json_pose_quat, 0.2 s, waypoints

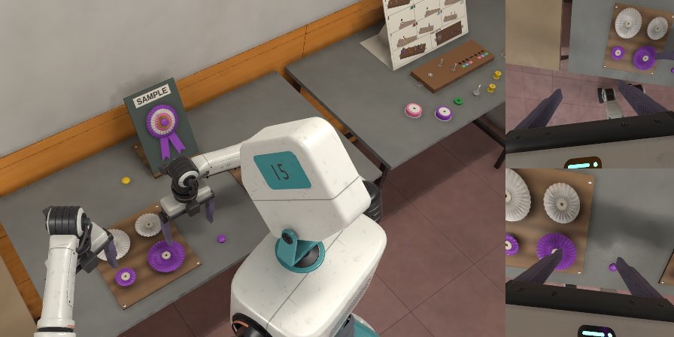R 448 -66 850, -2 0 -100, -30 -96 1, 122. L 439 271 1038, 0 0 -100, 0 -100 0, 128. Base. Camera -184 558 2251, 35 -51 -79, -79 -61 4
{"right": {"position": [0.448, -0.066, 0.850], "rotation": [0.002, 0.989, -0.149, -0.012], "gripper": 0.122}, "left": {"position": [0.439, 0.271, 1.038], "rotation": [0.001, -1.000, 0.000, 0.000], "gripper": 0.128}, "base": [0.000, 0.000, 0.000]}

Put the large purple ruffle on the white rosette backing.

{"right": {"position": [0.455, -0.017, 0.848], "rotation": [-0.001, 0.989, -0.149, -0.003]}, "left": {"rotation": [0.000, -1.000, 0.000, 0.000]}}
